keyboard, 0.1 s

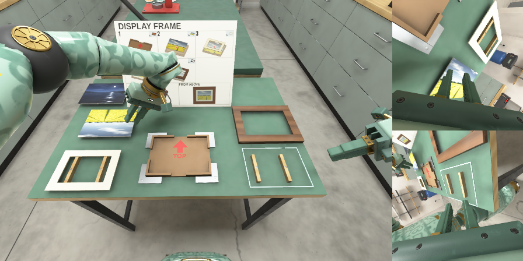R 360 393 227, -78 62 -1, 62 78 1, 22. L -210 427 380, -61 75 -27, -66 -66 -35, 22. Base. Head 0 52. Camera 499, 0 79 61, 100 0 0

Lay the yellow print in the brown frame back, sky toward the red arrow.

L> d3 f6 w8 k1 e6 j3
